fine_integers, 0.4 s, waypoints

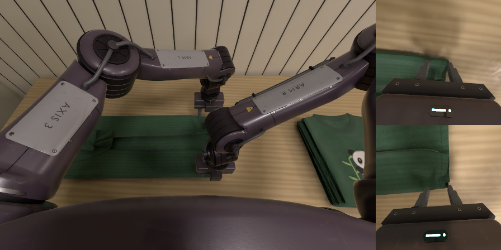R 275 -82 38, 0 0 -100, 1 -100 0, 46. L 528 -82 37, 0 0 -100, 0 -100 0, 46. Base. Head 0 58. Camera 125 -1 602, 53 0 -85, 0 -100 0
27472,-8169,3799,-31407,-94,-30,4635,52757,-8246,3668,31393,27,-7,4556,0,0,0,-25,10119

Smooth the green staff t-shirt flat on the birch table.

27691,-7962,2656,-31389,-12,-36,4335,52820,-8122,2595,31388,132,-44,4256,20,69,3,-50,10109
